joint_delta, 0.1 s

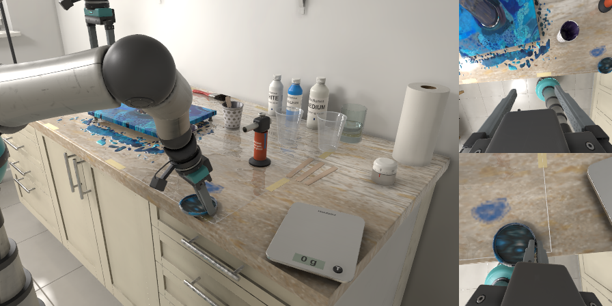R joints -55 121 24 119 64 -43 77, 400 -295 21, 34 -5 -94, -17 -99 0, 4. L joints 130 34 -112 85 -59 95 -134, 427 147 300, 0 0 -100, 0 -100 0, 80. Torso joints 302. Camera -93 -818 510, 66 61 -43, 68 -73 1

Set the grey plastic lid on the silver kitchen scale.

R541494493513536481474496
